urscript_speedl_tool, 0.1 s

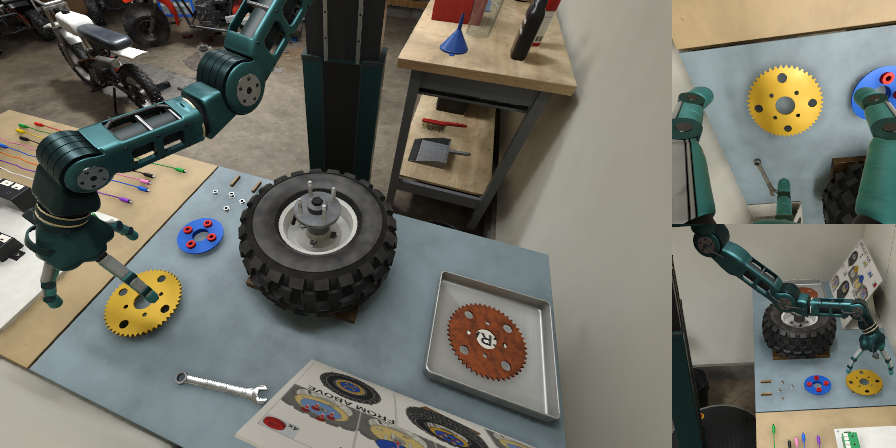R -398 496 284, 0 100 0, 83 0 55, 148, tips 0 -93 148, 79 46 148, -80 46 148. Base. Camera 615, 1 77 64, 100 -1 0

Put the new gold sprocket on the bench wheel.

speedl(in_tool([0.000, 0.000, 0.095, 0.00, 0.00, 0.00]), a=5)
rq_move(0)
set_thumb([0.000, 0.000, 0.000])
set_index([0.000, 0.000, 0.000])
set_middle([0.000, 0.000, 0.000])
set_base([0.000, 0.000, 0.00])
